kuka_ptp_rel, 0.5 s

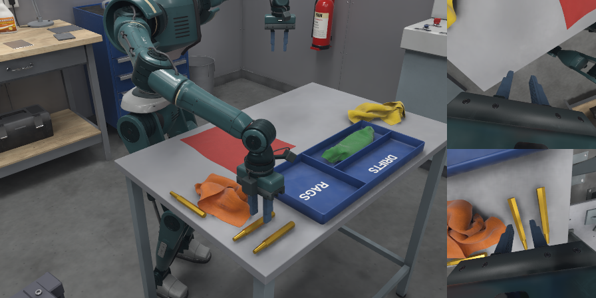R joints 80 51 -103 48 -81 67 -68, 548 -498 43, 5 -1 -100, 90 -43 5, 34. L joints 102 64 -95 124 -82 92 -14, 372 251 233, 1 0 -100, -96 -30 -1, 34. Torso joints 469. Base. Camera 774 -1250 665, -34 80 -49, 92 38 -2

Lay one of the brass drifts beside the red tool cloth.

R: PTP_REL {A1 -0.43, A2 -0.05, A3 0.03, A4 -0.18, A5 0.08, A6 -0.39, A7 -0.15}
